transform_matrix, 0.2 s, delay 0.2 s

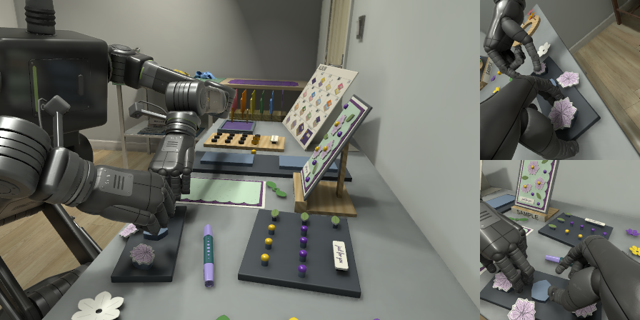R 586 -166 65, -24 54 -81, 81 57 14, 11, tips 15 29 124, 15 65 125, 6 43 74, -10 40 66, -21 40 59. L 523 -77 24, 3 -5 -100, -42 91 -6, 66, tips 15 -6 125, 24 -87 126, 6 -87 125, -10 -40 66, -22 -39 59. Base. Camera 956 -508 325, -50 80 -32, 84 54 3
right matrix: -0.532 0.813 -0.238 0.586 0.623 0.566 0.540 -0.166 0.573 0.138 -0.808 0.065; gripper: 0.011; thumb: 0.015 0.029 0.124; index: 0.015 0.065 0.125; middle: 0.006 0.043 0.074; ring: -0.010 0.040 0.066; little: -0.021 0.040 0.059
left matrix: -0.906 -0.421 0.029 0.523 -0.422 0.905 -0.050 -0.077 -0.005 -0.058 -0.998 0.024; gripper: 0.066; thumb: 0.015 -0.006 0.125; index: 0.024 -0.087 0.126; middle: 0.006 -0.087 0.125; ring: -0.010 -0.040 0.066; little: -0.022 -0.039 0.059
base: 0.000 0.000 0.000

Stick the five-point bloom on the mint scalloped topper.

right matrix: -0.529 0.812 -0.246 0.588 0.618 0.567 0.544 -0.166 0.582 0.135 -0.802 0.065; middle: 0.006 0.043 0.073
left matrix: -0.906 -0.423 0.014 0.522 -0.423 0.905 -0.034 -0.075 0.002 -0.037 -0.999 0.017; gripper: 0.067; thumb: 0.015 -0.007 0.125; index: 0.024 -0.088 0.126; middle: 0.006 -0.087 0.126; ring: -0.010 -0.041 0.066; little: -0.021 -0.039 0.060
